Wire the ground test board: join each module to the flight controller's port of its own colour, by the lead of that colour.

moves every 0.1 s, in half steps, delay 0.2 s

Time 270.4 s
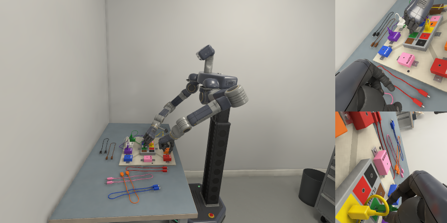C516 R465658558442579483515489402001t513535625i516558626m506545563r490543556l478542551e510611667 L505633494507599513588500452011t515472625i515435625m506456574r490460566l479461559e588541471

Rt503518494i503481493
R501504504t503521492i504478491
R501504506498500500500t504522492i505476490
R500506508494502499500i504476490
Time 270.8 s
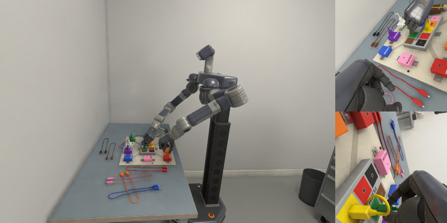C516 R465658558442579483515489402001t514536625i516558626m506545563r490543556l478542551e510611667 L505633494507599513588500452011t515472625i515435625m506456574r490460566l479461559e588541471

R498510508i504477491
R498514508498500500500
R498514508
hold
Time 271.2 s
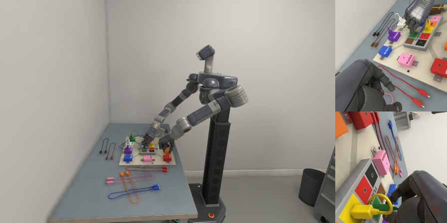C516 R465658558442579481514486402000t514536625i516558626m506545563r490543556l478542551e511612668 L505633494507599513588500452011t515472625i515435625m506456574r490460566l479461559e588541471

hold
R499506504t503516494i503482493
R500500502t501505498i501494498
Rt500499500i500501500
R499502504502500498500t500498500i500502500
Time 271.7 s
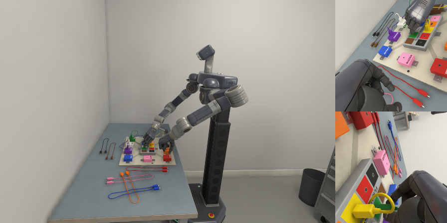C516 R465659559442579480514485402000t513537624i516559627m506545563r490543556l478542551e511612668 L505633494507599513588500452011t515472625i515435625m506456574r490460566l479461559e588541471

R498498502508500490500t500497500i500503500
R497494497515498481500t500496500i499504500
R493492496517498477500t501495500i499505499m500498503r500499502l501499504
R493492496515498477500t502498500i500502499m500499504r500498506l500499503
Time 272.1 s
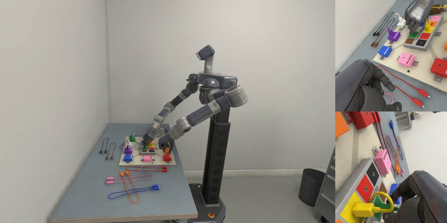C516 R465659559445582482514488402004t513534624i516561627m506545563r490543556l478542551e508609667 L505633494507599513588500452011t515472625i515435625m506456574r490460566l479461559e588541471

R497494497509498486500i500500499m500499508r500499504l501498506
R502496500r500499503l500500503e485482493
Ri500499500m500500503r500500502l500500503
Rm500500502l500500502
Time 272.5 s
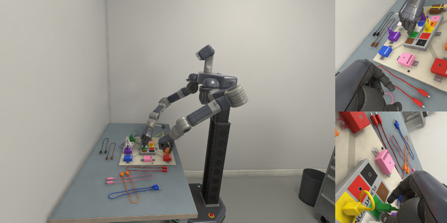C516 R464658558458590491514497401008t514530624i515564626m506543567r490541561l478540554e497599662 L505633494507599513588500452011t515472625i515435625m506456574r490460566l479461559e588541471

Rt500504500i500495500m500500503r500499505l501499503
Rt500505500i500494500r500499504
Rt500505500i501494500
Rt500505500i501494500
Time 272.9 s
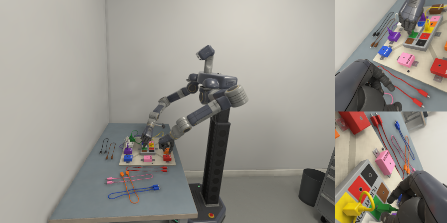C516 R464658558458590491514497401007t515531624i515563626m507543572r490541563l478540558e497598662 L505633494507599513588500452011t515472625i515435625m506456574r490460566l479461559e588541471

Rt501507498i501492498
Rt502520492i503480491m500500498r500500498l500500498
Rt504531485i506469483m500500497r500500497
Rt505534483i507468481m500500497l501500497
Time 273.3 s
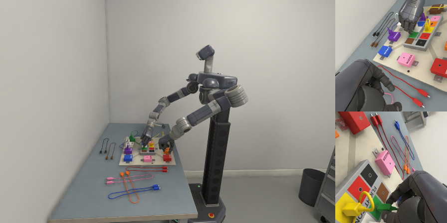C516 R464658558458590491514497401001t515534625i516559627m506543574r490540566l479539560e497598662 L505633494507599513588500452011t515472625i515435625m506456574r490460566l479461559e588541471

Rt505534483i507467482m500500497r500500497
Rm500500497r500500497l501501497
Rm500500497r500500497
Rm500500497r500500497l500500498
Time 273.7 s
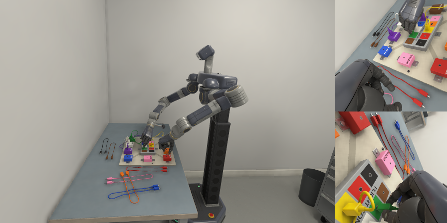C516 R464658558458590491514497401000t515536624i516557625m507544570r490540562l479539556e497598662 L505633494507599513588500452011t515472625i515435625m506456574r490460566l479461559e588541471

Rm500500497r500500497l500500498
hold
R501504504496500499500m500500497r500501498l500501498
R501508504494500499500
R503514507494500499500
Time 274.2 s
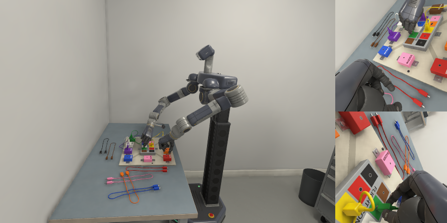C516 R464658558458590491514497401000t515536624i516557625m507544566r491540559l479540553e497598662 L505633494507599513588500452011t515472625i515435625m506456574r490460566l479461559e588541471

R502520509492500498500m500501498r499501499l500501499
R502524509492500498500
R502528511495500497500
Rt509531485r500502499
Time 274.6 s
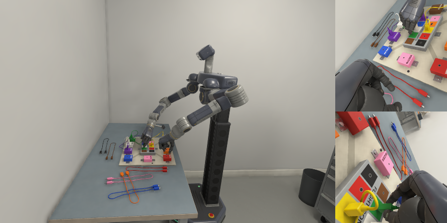C516 R464659558459590485514490402000t512537623i516558626m507544564r490541557l479541552e498599665 L505633494507599513588500452011t515472625i515435625m506456574r490460566l479461559e588541471

Rt508532484i507465481
hold
hold
R500506502512500501500t508530486i507466482
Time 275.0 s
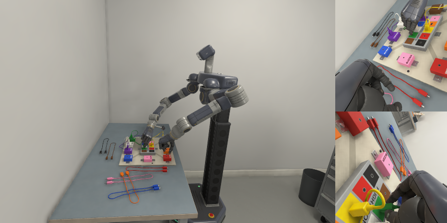C516 R464660558459590482514486402000t511538623i516558626m507545563r490543556l478542551e499600666 L505633494507599513588500452011t515472625i515435625m506456574r490460566l479461559e588541471

R500496498522500503500t508528488i506469485
R500494498516500502500t507526489i506470486
R500494502t506526489i505472487
R501494504t505526489i505474488
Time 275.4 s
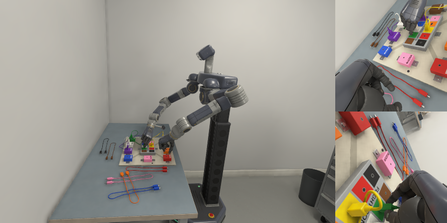C516 R464660558459590488515494401000t512537624i516558626m507545563r490543556l478542551e498599663 L505633494507599513588500452011t515472625i515435625m506456574r490460566l479461559e588541471

Rt505525490
Rt505524490i504475488
Ri504475489
Rt503518493i503481492
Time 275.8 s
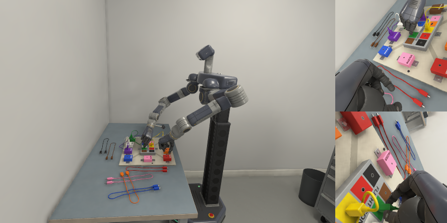C516 R464659558459591491515496401000t513536624i516558626m507545562r490543556l478542551e497598663 L505633494507599513588500452011t515472625i515435625m506456574r490460566l479461559e588541471

Rt501506498i501493498
Rt500499500i500501500
Rt500498500i500502500
Rt500497500i499503500
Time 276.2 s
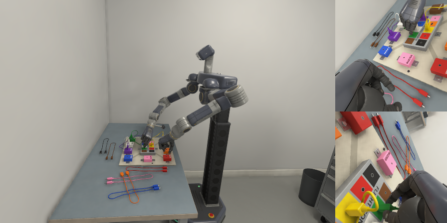C516 R464659558459591491515496401001t513535624i517558626m507545562r490543556l478542551e497598663 L505633494507599513588500452011t515472625i515435625m506456574r490460566l479461559e588541471

R502498502t500496500i499503500
Rt501493500i499507499m500499505r500500503l500499501
Ri499506499m500499504r500499504l500498505
Ri499504499m500499507r500498507l500499504
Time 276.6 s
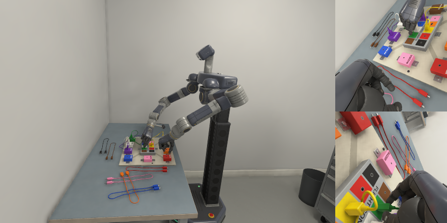C516 R464659558459591491514496401006t513532624i516562626m507545562r490543556l478542551e497598663 L505633494507599513588500452011t515472625i515435625m506456574r490460566l479461559e588541471

Rt502496501l500499503
R503498505t502496501r500500503l501498503 L502498502498502500500
R509486506t502495501m499500502r500500502l501499503 L499494504498512502500
R514472509t502495501m499500502r500500502 L497492505498524502500
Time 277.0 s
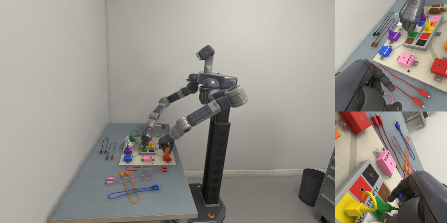C516 R464659558459591491514496401011t514529624i515567625m507543569r490541563l478540555e497598663 L505633494507599513588500452011t515472625i515435625m506456574r490460566l479461559e588541471

R518456512m500500502 L492500508497540503500e470522489
R518444518500502500500t501498500m500500502r500499501l500500502 L490510510497552503500
R514434528500506498500t500501499i500499500m500500502r500499501 L488520510495556503500
R509426541501510494500m500500502l500500501 L488526510495558505500e441538489
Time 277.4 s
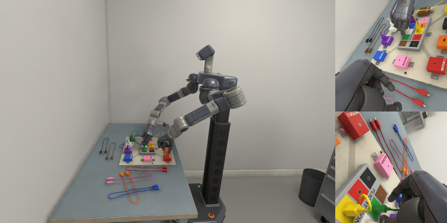C516 R467653559459591491514496401015t516525625i515568625m506543571r490541565l479539558e497597665 L504633494507599509578500437011t515472625i515435625m506456574r490460566l479461559e585543470

R509430570502516490500t499502500m500501502 L488530510497558505500e436540492
R514438595501522486500 L490536510497558505500e435540496
R515448610502526484500e537480584 L490546510499558506500e434546500
R515460616502528484500e548480587 L490556510499554506500e434550504
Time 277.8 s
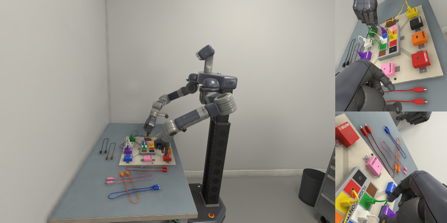C516 R469638569462592495506497400014t516526624i515567625m506543574r490540566l479539560e498593675 L501639496507600503543500410011t515472625i515435625m506456574r490460566l479461559e573552467

R514472620500528482500e563486586 L492560507499540504500e445546508
R516478620498528481500e576490582 L497556503500526502500e459540507
R516480622498530481500e585488576 L502534502
R515486624498530481500e594488568
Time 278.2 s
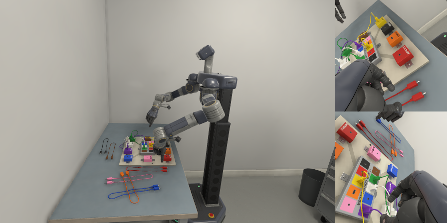C516 R472629595473596501485497401013t515527624i515567625m506544574r490540566l479539560e510590694 L498651497504600501505501400011t515472625i515435625m506456574r490460566l479461559e560562468

R515490624496530483500e602490557 L502498502498500502500
R515494624496530483500e608490549
R515496624496528483500e607490536 L502498500500500500500
R513500624493528484500e605494523
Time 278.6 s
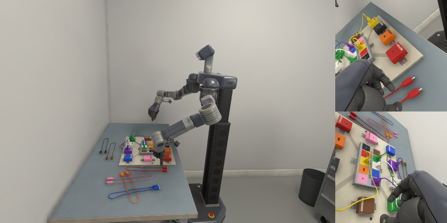C516 R476626622486599503463498407013t515527624i515567625m506544574r490540566l479539560e532588710 L498656497503600500500500400011t515472625i515435625m506456574r490460566l479461559e558565469

R513504624491530484500e599496514
R515508624491530484500e589498503
R516514622491528486500e577500497
R515520616490526488500e561504491
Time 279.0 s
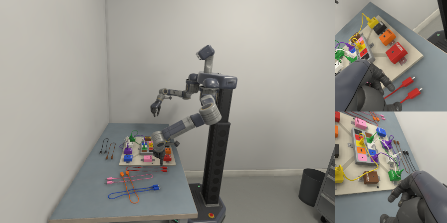C516 R480626649499600499443499418013t515527624i515567625m506544574r490540566l479539560e556587715 L498656497503600500500500400011t515472625i515435625m506456574r490460566l479461559e558565469

R512528593494522490500e541506491
R508534565495516493500e525508491
R505524534 L500500500
hold
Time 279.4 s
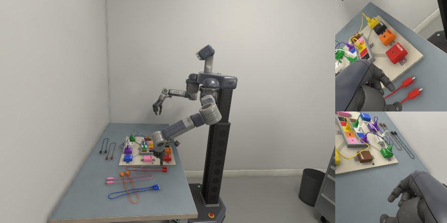C516 R483630674508599491428499431013t515527624i515567625m506544574r490540566l479539560e571588714 L498655497503600500500500400011t515472625i515435625m506456574r490460566l479461559e558565469

hold
R502498498
hold
hold
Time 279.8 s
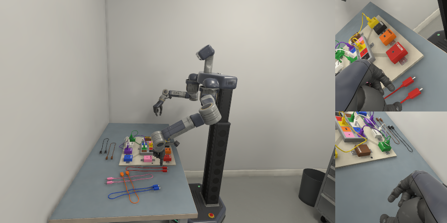C516 R483633678509599490425500433013t515527624i515567625m506544574r490540566l479539560e572588713 L498656497503600500500500400011t515472625i515435625m506456574r490460566l479461559e557565469

hold
L502498498
hold
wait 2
L507512504
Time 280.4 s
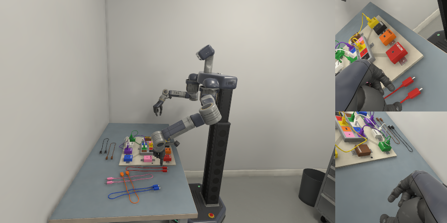C516 R483633678509599490426500433013t515527624i515567625m506544574r490540566l479539560e572588713 L498655497503600500500500400011t515472625i515435625m506456574r490460566l479461559e557565469

L515526507500498500500
L516536510500496500500
L516542510
L513544507500498500500e501522504
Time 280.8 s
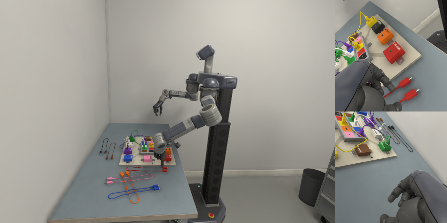C516 R483633678509599490426500433013t515527624i515567625m506544574r490540566l479539560e572588713 L500659498504600500501500400011t515472625i515435625m506456574r490460566l479461559e558567469

L507540504500496500500
L505532503
L504522501
L502510500
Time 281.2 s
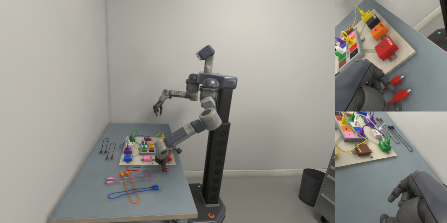C516 R483633678509599490426500433013t515527624i515567625m506544574r490540566l479539560e572589713 L502669499504600500503500400011t515472625i515435625m506456574r490460566l479461559e559572470

hold
hold
hold
Lt500494500i500504501
Li500504500
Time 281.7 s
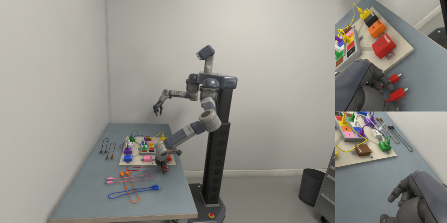C516 R483633678509599490426500433013t515527624i515567625m506544574r490540566l479539560e572588713 L502671499504600500503500400011t515472625i515435625m506456574r490460566l479461559e559575470

Li500505500
Lt500494500i501507500
L502502498t500495500
Lt500495500i501508500
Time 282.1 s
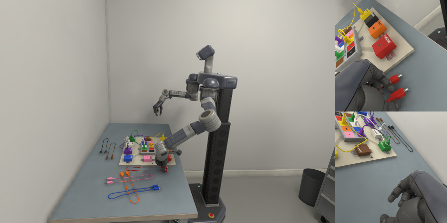C516 R483633678509599490426500433013t515527624i515567625m506544574r490540566l479539560e572588713 L502671500504600500503500400005t515467625i515437626m506456574r490460566l479461559e558575470

Lt500496499i501507498
Lt501490496i502512495m500500497r500500498l500500498
Lt501485494i502516493r500500497
Lt501484494m501500497l501500497
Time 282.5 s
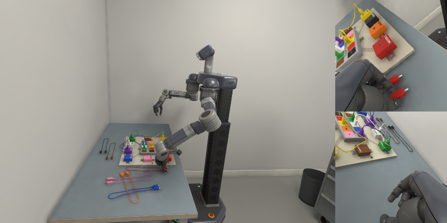C516 R483633678509599490426500433013t515527624i515567625m506544574r490540566l479539560e572588713 L502670500504600501503501400002t515465625i516440627m506456574r490460566l479461559e559575470

L500492498498498502500i503515494m501500497r500500497
L498476502499498504500t502485495m500500497r500500497l501499498
L485454511500500510500m500500497l500500498e512470492
L466438525500498520500m500500497r500500497l500500498e516464491
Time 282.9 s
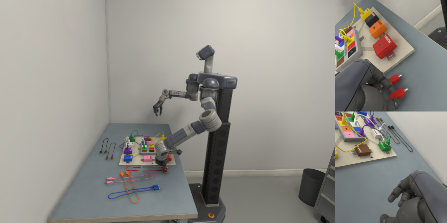C516 R483633678509599490426500433013t515527624i515567625m506544574r490540566l479539560e572589713 L502669500503600500504500400000t515464624i516441626m507456570r490460562l479461556e559574470

L446440539499496533500e518476494
L431452550497496540500m500500497r500499497l500499498
L424466555496496544500
L419480560497496549500m500500497r500499498l500499498
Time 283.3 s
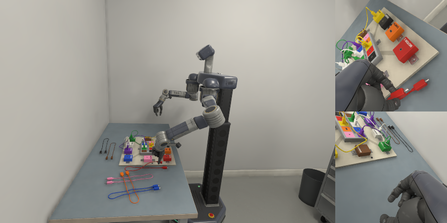C516 R483633678509599490426500433013t515527624i515567625m506544574r490540566l479539560e572588713 L492657506484599499506500400000t515464625i517441626m507456567r490460559l479460554e562568468

L417490559497496549500e492542510
L420500558495496548500e484550515
L431510550495496542500m500499498r500499499l500499499e485558519
L451518536497498532500e489558520
